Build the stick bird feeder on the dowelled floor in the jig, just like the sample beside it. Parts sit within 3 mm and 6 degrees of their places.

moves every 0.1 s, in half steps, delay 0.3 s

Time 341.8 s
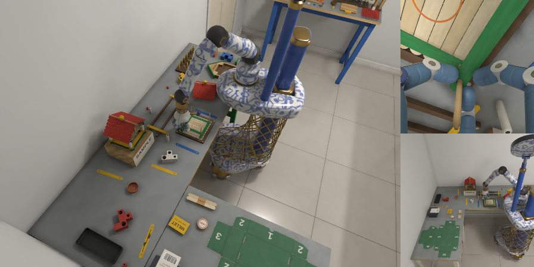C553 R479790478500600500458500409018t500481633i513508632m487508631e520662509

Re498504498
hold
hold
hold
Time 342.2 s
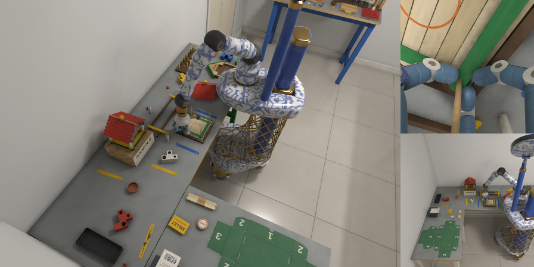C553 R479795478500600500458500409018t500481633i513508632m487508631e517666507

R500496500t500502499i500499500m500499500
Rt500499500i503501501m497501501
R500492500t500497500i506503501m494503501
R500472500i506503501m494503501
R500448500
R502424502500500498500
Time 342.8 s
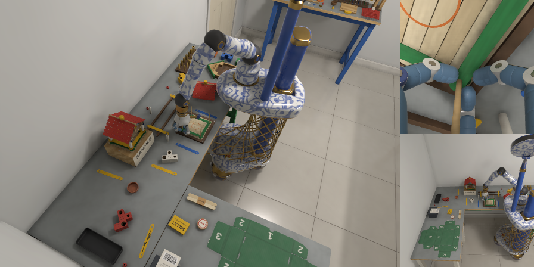C553 R479795478499600500458500409019t500480633i514509632m486509632e518666507

R498408504500498498500
R478416516500492500500
R456436533500484500500
R437470549500478498500
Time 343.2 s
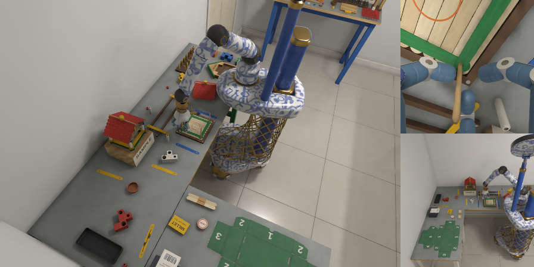C553 R479785478500600500458500409028t500478633i519511633m481511633e521660510

R423496557500474500500
R417510563500470500500e454528531
R417512563500470500500
R417512563500472502500
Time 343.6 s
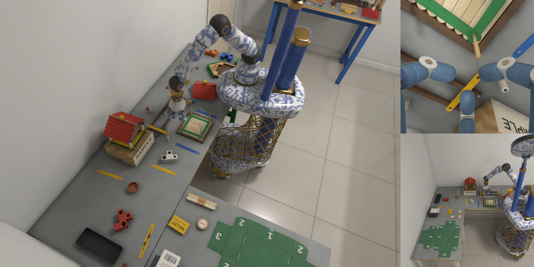C553 R471771484500600499467499405029t500478633i519511633m481511633e521654518

R417510563500472502500
R417510563500470502500
R417510563500470502500
R415510563500472502500
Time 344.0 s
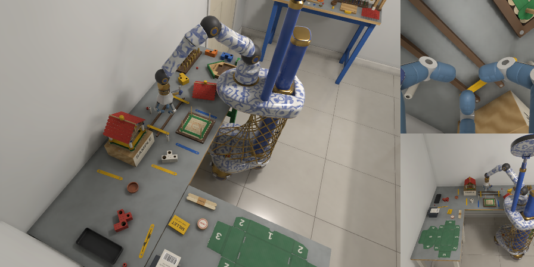C553 R453773498501600500488500401029t500478633i519511633m481511633e511661526

R417514561500472502500
R425528557500472502500
R435544551500472502500
R458550531500476502500
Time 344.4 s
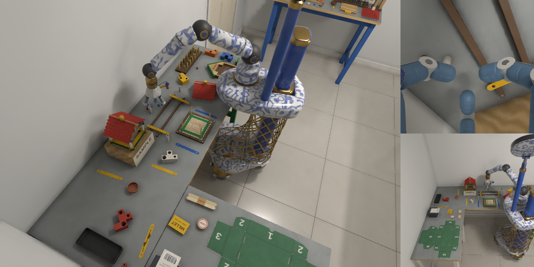C553 R435776511501600500510500401029t500478633i519511633m481511633e501671534

R482548512500484502500
R496530502500492502500
hold
hold
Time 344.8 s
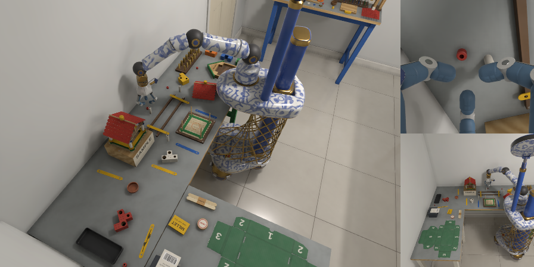C553 R422784522501600500530499405029t500478633i519511633m481511633e494687540

hold
hold
R498516502
R498532504
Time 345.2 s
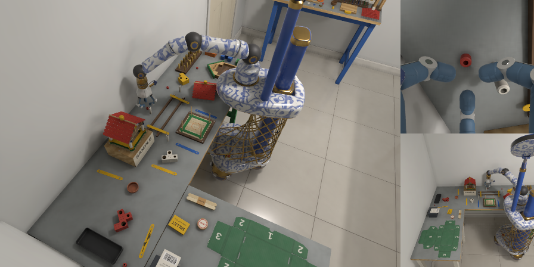C553 R422788522501600500534500406029t500478633i519511633m481511633e493690540

R498542502
R500540502
R500534500
R500526500
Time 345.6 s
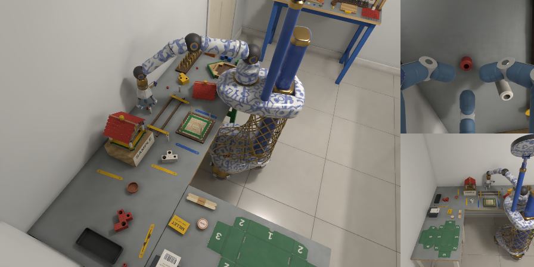C553 R421791522500600500533500406029t500478633i519511633m481511633e492692540

R500514500
hold
hold
hold
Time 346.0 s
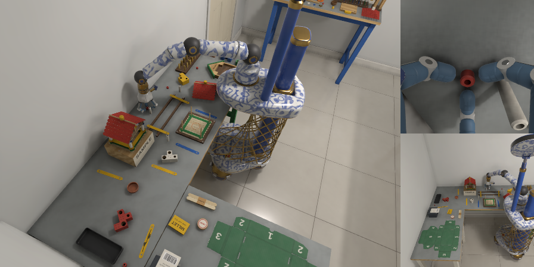C553 R421798522501600500533500406029t500478633i519511633m481511633e491697540

hold
Rt500504500i497498500m502498500
Rt500506500i496497500m504497500
Ri496497500
Rt500504500i495497500m505498500
Rt500504500i495497500m505498500
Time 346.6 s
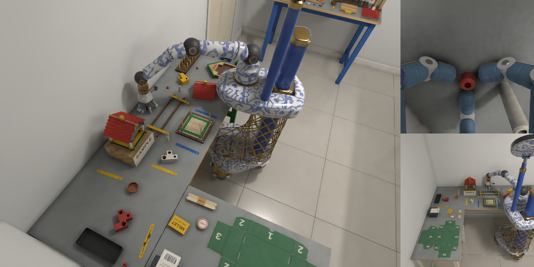C553 R421799522500600500533500406026t500480633i518510633m482510633e491697540

Rt500504500i495497500m504498500
Rt500504500i495497500m504497500
Rt500500499i498499499m501499499
Rt500502498i496498497m504498497
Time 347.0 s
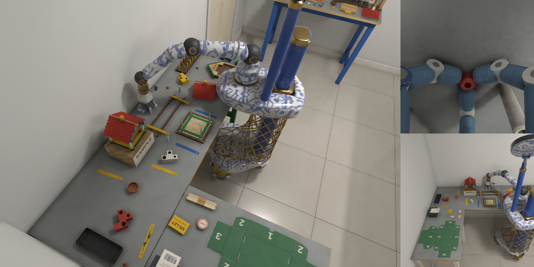C553 R421799522500600500533500406015t500485633i513507633m486508633e491697540

Rt500503497i495498495m505497496
R500498500t500503498i496498496
R500492500m504498497
R500484500
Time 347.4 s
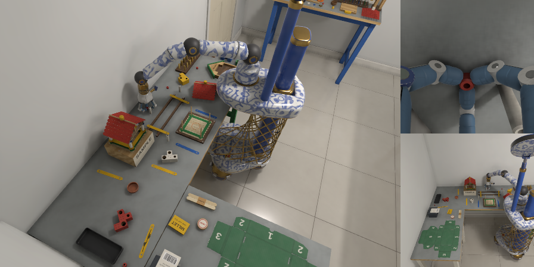C553 R421799522500600500533500406011t500486633i511506633m488507633e491697540

R500464500i496498498
R504444500
R522426496
R548422487
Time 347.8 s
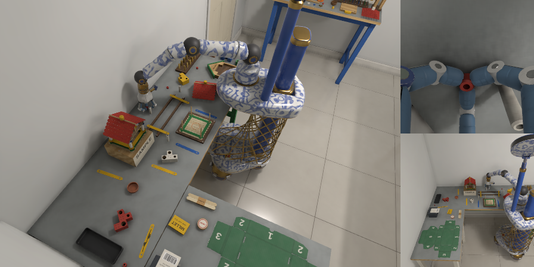C553 R421797522500600500533500406010t500487632i511506632m488507632e491695540

R576438481
R596462477
R604476475
R608480474
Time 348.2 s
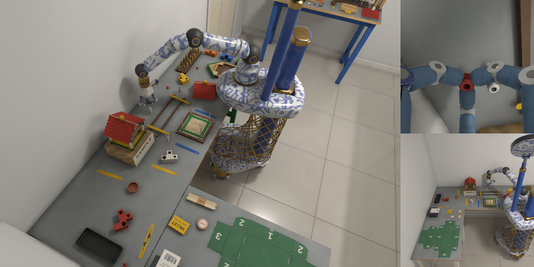C553 R428782521500600500533500406010t500487632i511506632m488507632e498676541

R608482474e558430479
R608482472e558438477
R608482472502500498500e558444483
R608482474
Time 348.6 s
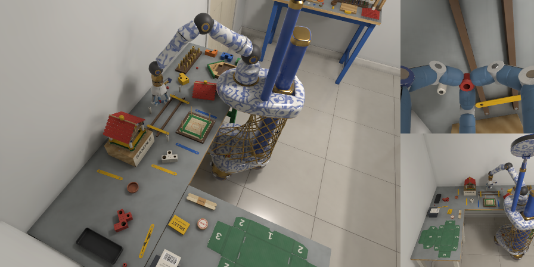C553 R447777516499600500533500406010t500487632i511506632m489507632e506663539

R608482474
R604482475
R586486479
R564490485
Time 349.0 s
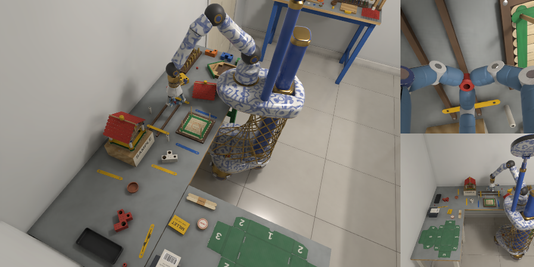C553 R469773510499600500533500406010t500487632i511506632m489507632e519650535

R534496494
hold
hold
hold
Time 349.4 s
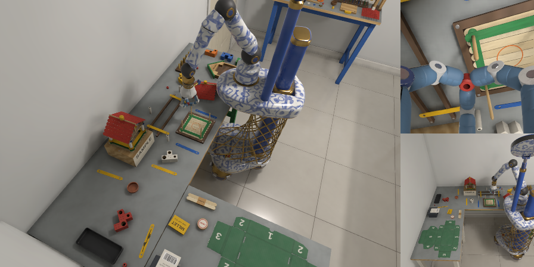C553 R489770506499600500533500406010t500487632i511506632m489507632e530642533

R508508506
R512518510
R510518508
R504514504
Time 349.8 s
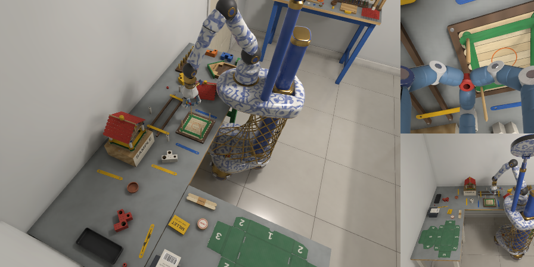C553 R489770506500600500533500406010t500487632i511506632m489507632e530642534

R502512502
R500514500
R500522500
R500530500
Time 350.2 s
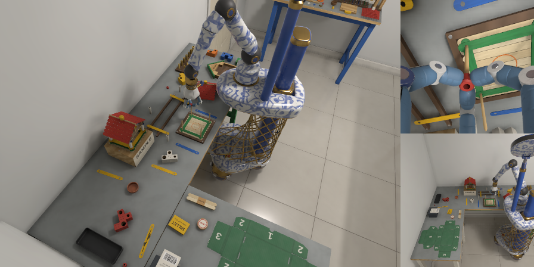C553 R491773507500600500533500406010t500487632i511506632m489507632e529643533

R500538500
R498544500
R500548500
R500548500
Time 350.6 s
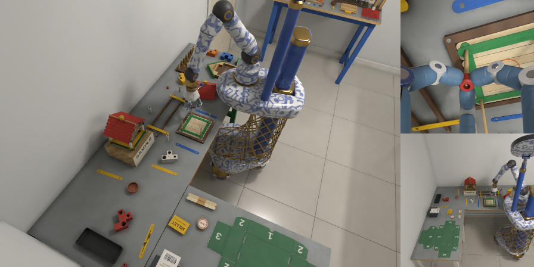C553 R491778507500600500533500406010t500487632i511506632m489507632e525646531

R500544500500500502500
R500538500
R500530500
R500522500
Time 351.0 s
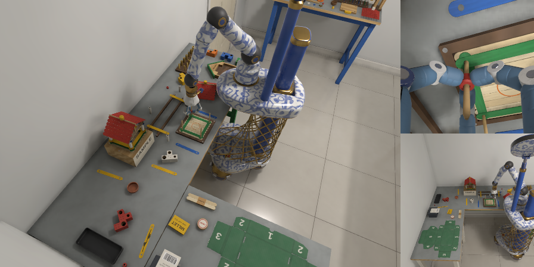C553 R491788507500600500533500406010t500487632i511506632m489507632e519652528

R500512500
hold
hold
Rt500502499i497498498m502498499
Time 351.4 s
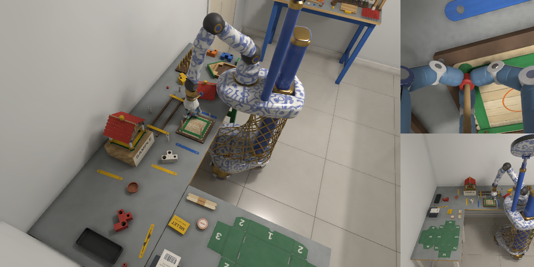C553 R491795507500600500533500406010t500487632i511506632m489507632e516657525

R502498500t500501500i499499500m501499500
R502496500t500499500i501500500m499500500
R500492500t500499500i501501500m499501500
R500468500t500498499i502501499m498501499
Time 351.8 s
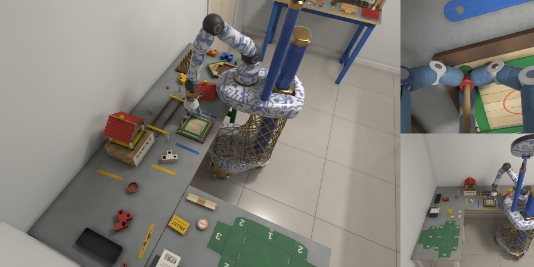C553 R491795507500600500533500406010t500487632i511506632m488507632e515657524

R500440500t500497499i502502499m498501499
R500412502t500494500i506503500m495503500
R496402508t500494501i506504501
R478424534500508498500m496502501
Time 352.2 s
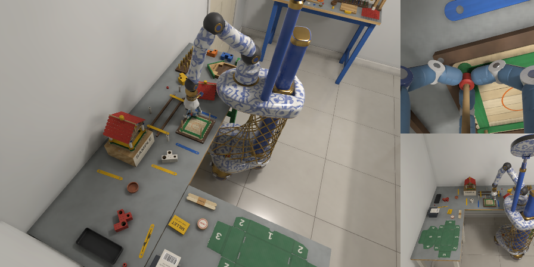C553 R491792507500600500533500406014t500485632i512507633m487508632e517655526

R457460563500516498500i502502500e511484540
R443494583500520498500m499501500
R439514589500522500500
R439524593500522500500
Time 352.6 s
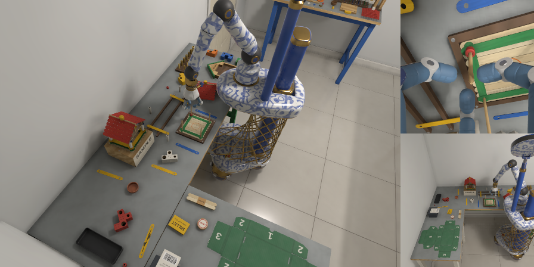C553 R488774512500600500530500404027t500479633i518511633m482510632e527644536

R437526595500522500500
R437526593500522502500
R437526593502522502500
R437524591502522500500
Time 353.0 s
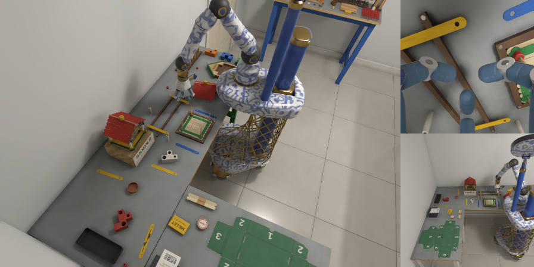C553 R475777531500600500514500401028t500478633i519511633m481511632e519648546

R437524593500522500500
R439526593500522502500
R441524589500520502500
R451520573502518502500
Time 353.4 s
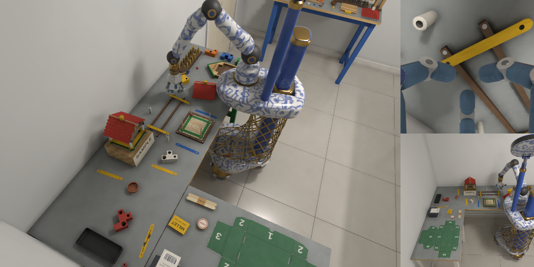C553 R462782551501600500498500400028t500478633i519511633m481511632e511656555

R463514555502514502500
R480506528
R492502510500502502500
hold
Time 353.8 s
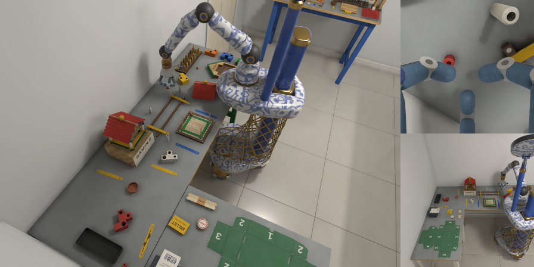C553 R452787567501600500485500401028t500478633i519511633m481511632e506663562

hold
hold
hold
R502514500
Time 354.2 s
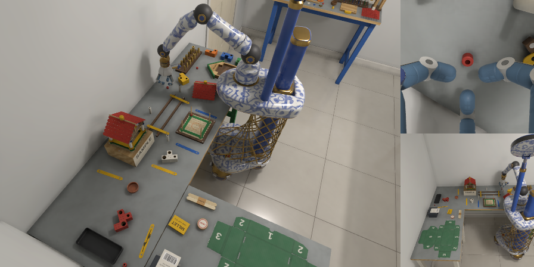C553 R449788571500600500482500402028t500478633i519511633m481511632e505666564

R504532500
R502540500
R500540500
R500534500
R500526500
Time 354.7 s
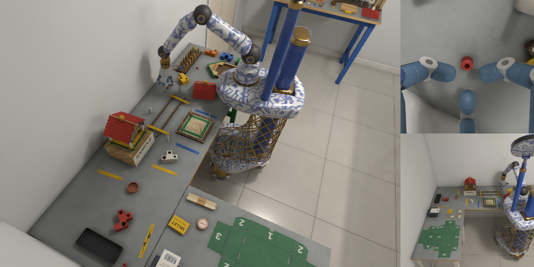C553 R450792571500600500482500402028t500478633i519511633m481511632e503669564

R500512500
hold
hold
hold
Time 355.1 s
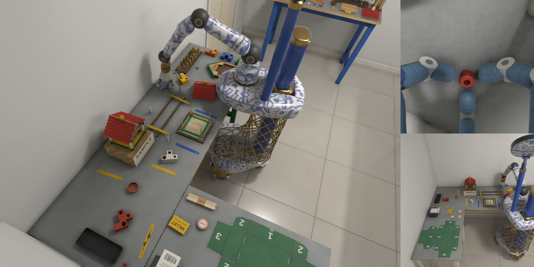C553 R450799570500600500482500402028t500478633i519511633m481511632e501673565

Rt500506500i496497500m504497500
hold
Ri496497500m504498500
Rt500504500i496498500m504498500
Rt500504500i496498500m504498500
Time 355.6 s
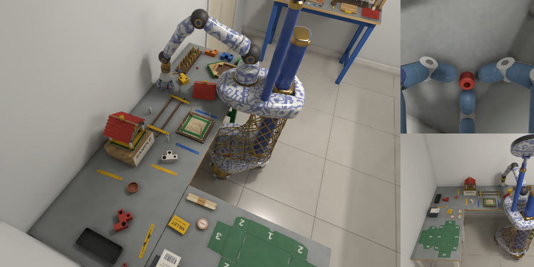C553 R450799570500600500482500402023t500481633i517510633m483510633e501672565

Rt500504500i495498500m504498500
Rt500504500i495498500m504497500
Rt500501499i498499499m502499499
Rt500502497i496497496m504497496
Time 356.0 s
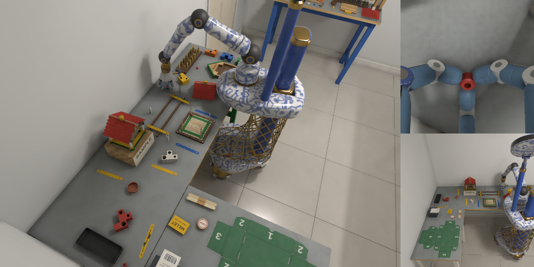C553 R450799570500600500482500402014t500486633i513507633m487508633e501672565

hold
R500496500
R500490500i496499498m503498498
R500476500
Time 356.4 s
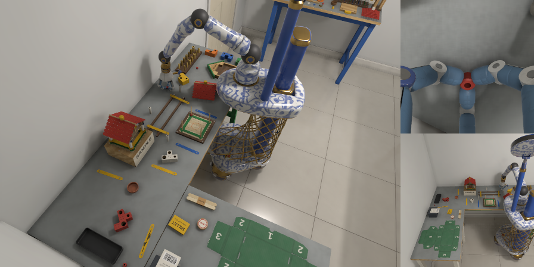C553 R450799570500600500482500402011t500487633i512506633m488507633e501672565

R500458500
R512444486
R533442464
R553448441
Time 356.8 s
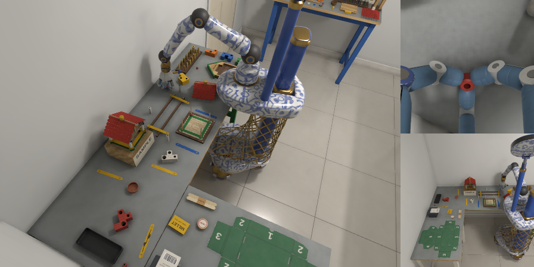C553 R450795570500600500482500402010t500487632i511506632m488506632e503669564

R565462427
R569474423e537452447
R569478421
R569478421
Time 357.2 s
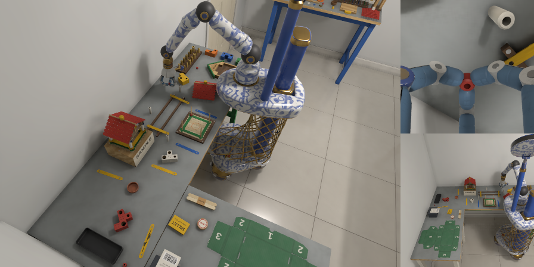C553 R456785563499600500482500402010t500487632i511506632m488506632e509660560

R569478423
R569478423
R571478421i497498497
R569478421
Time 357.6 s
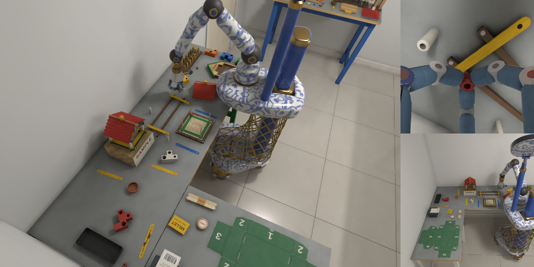C553 R470780547499600500482500402010t500487632i511506632m488506632e517650549

R569478421
R569478423
R569478423
R571478421
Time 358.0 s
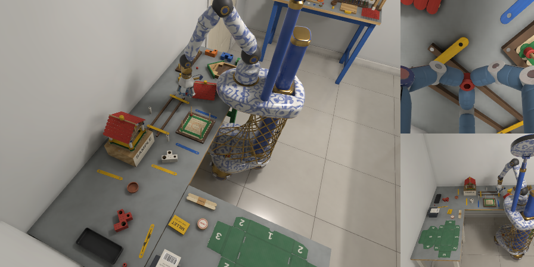C553 R485775530499600500482500402010t500487632i511506632m488506632e527643540

R571478421
R569480423500500498500
R569484423
R557496433
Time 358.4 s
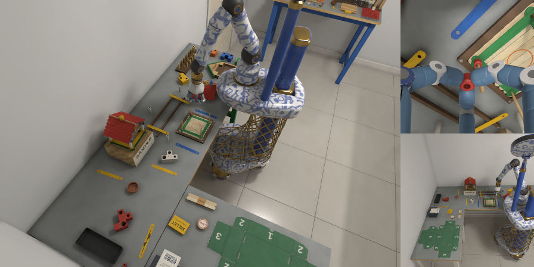C553 R501770511499600500482500402010t500487632i511506632m488506632e540637532

R539514455
R522520476
R508512490
hold
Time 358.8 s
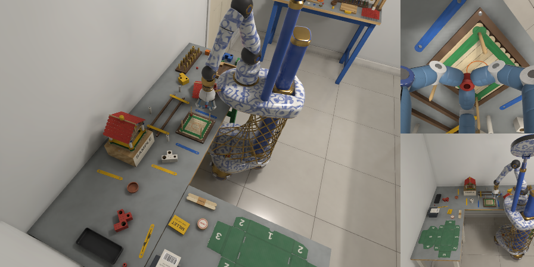C553 R513767497499600501482500402010t500487632i511506632m488506632e546636527

hold
R506508504
R512516506
R510518504
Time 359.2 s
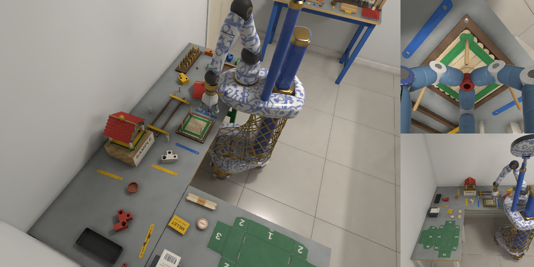C553 R516770493499600500482500402010t500487632i511506632m488506632e545637524

R504514502
R500512500
R500514500
R500522500
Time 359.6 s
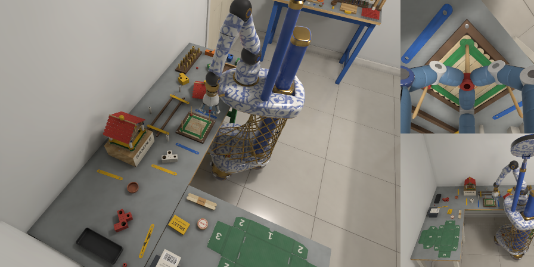C553 R518773494500600500482500402010t500487632i511506632m488506632e544638523

R500530500
R500538500
R500544500
R500546500
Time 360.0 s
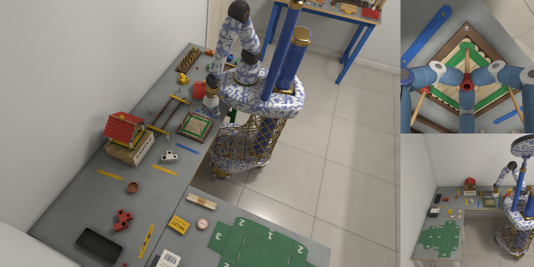C553 R518777494500600500482500402010t500487632i511506632m488506632e541641519

R500546500
R500544500
R500540500t500502499i497498498m504498497
R500530500
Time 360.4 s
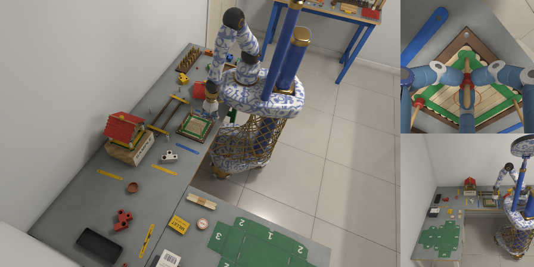C553 R518785494500600500482500402010t500487632i512506632m488506632e536646514

R500522500
hold
R500504500
hold
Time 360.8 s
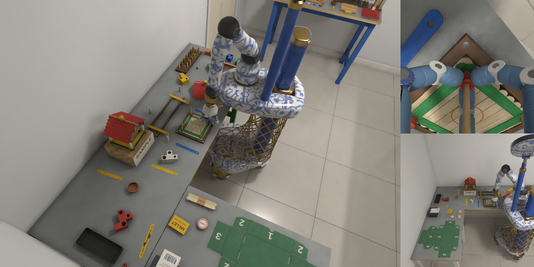C553 R518794494500600500482500402010t500487632i512506632m489506631e532652509

hold
R500498500i497499499m502498498
Rt500501500i499500500m501499500
R500496500t500499500i501500500m499500500
